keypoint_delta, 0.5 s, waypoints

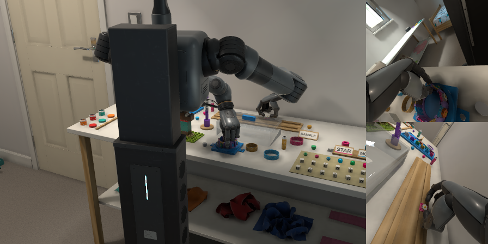R 384 704 1760, 0 100 1, -73 -1 68, 12, tips 17 27 107, 26 66 109, 6 43 75, -13 40 67. L 159 686 1438, 3 100 -7, -25 7 97, 0, tips 17 -36 123, 24 -56 125, 6 -45 64, -14 -43 56. Base. Camera 725, -1 38 93, 100 3 0

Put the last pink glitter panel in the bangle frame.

R500505501505501498496501501t500500500i500500500m500500499r500500499 Lt503489496i499510496m500500500r500500500 B500500500
